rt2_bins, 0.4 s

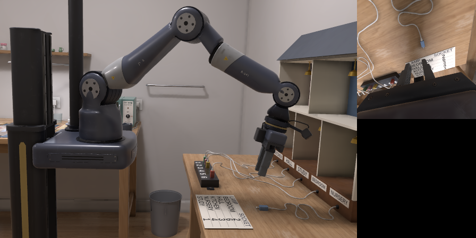R 553 -213 889, -23 5 -97, -8 -100 -3, 31. Base. Camera 265 -1107 1158, 5 99 -14, 100 -5 3

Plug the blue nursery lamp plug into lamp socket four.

0 137 109 88 128 179 126 184 128 128 128
